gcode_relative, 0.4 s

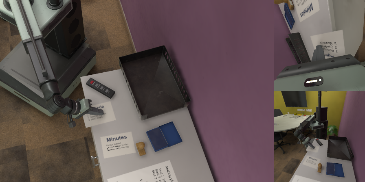R 330 722 16, -53 51 -68, 49 -47 -73, 0. Camera 885 1169 1579, -42 -20 -88, -53 85 6

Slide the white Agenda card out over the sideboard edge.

G91 G1 X11.0 Y-9.2 Z-0.2
